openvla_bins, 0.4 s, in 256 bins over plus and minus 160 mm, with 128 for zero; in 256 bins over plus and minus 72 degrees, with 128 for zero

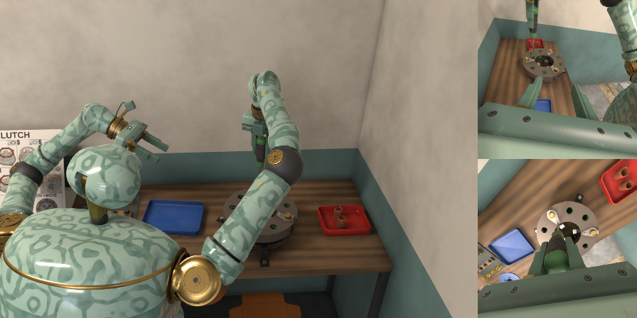R 67 -24 1352, -1 83 56, 94 20 -28, 29. L -228 -18 1306, 87 49 5, -26 53 -81, 52. Base. Camera 991, 2 -84 -55

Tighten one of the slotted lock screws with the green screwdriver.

125 129 129 129 118 121 0 128 128 128 128 128 128 121 128 128 128
